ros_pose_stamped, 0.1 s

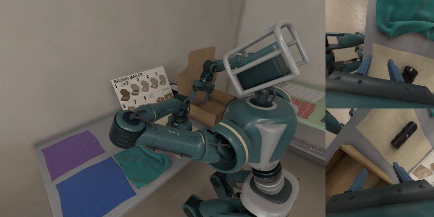R 373 -90 156, 11 21 -97, 52 82 23, 72. L 268 184 86, -1 1 -100, 100 -3 -1, 46. Base. Camera -134 629 624, 65 -56 -52, -66 -75 -2
right_pose: {position: {x: 0.3731, y: -0.0897, z: 0.1562}, orientation: {x: 0.276, y: 0.954, z: 0.116, w: 0.022}}
right_gripper: {position: 0.0723}
left_pose: {position: {x: 0.2677, y: 0.1840, z: 0.0862}, orientation: {x: -0.717, y: -0.697, z: 0.000, w: 0.004}}
left_gripper: {position: 0.0462}
base: {forward: 0.0000, left: 0.0000, turn_left: 0.000}

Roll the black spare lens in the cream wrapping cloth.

right_pose: {position: {x: 0.3689, y: -0.1016, z: 0.1541}, orientation: {x: 0.213, y: 0.967, z: 0.139, w: 0.012}}
left_pose: {position: {x: 0.2671, y: 0.1628, z: 0.0782}, orientation: {x: -0.714, y: -0.700, z: 0.000, w: 0.004}}
base: {forward: -0.0001, left: -0.0002, turn_left: 0.000}
